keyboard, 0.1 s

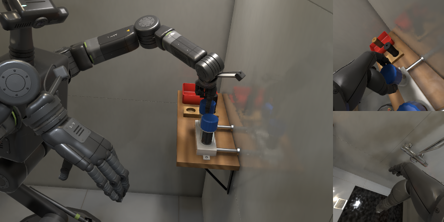R -113 413 419, 0 100 0, 98 0 -19, 96, tips 15 -12 123, 21 106 124, 4 106 125, -13 107 122, -28 104 102. L 188 562 989, 0 100 0, -15 0 -99, 56, tips 15 -12 125, 24 -83 125, 6 -82 125, -10 -40 66, -22 -39 59. Base. Camera 688, 3 52 86, 100 -6 0

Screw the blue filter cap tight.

L> x17 thumb 0 -11 -1 index 0 3 0 middle 0 5 -1 ring 0 0 -2
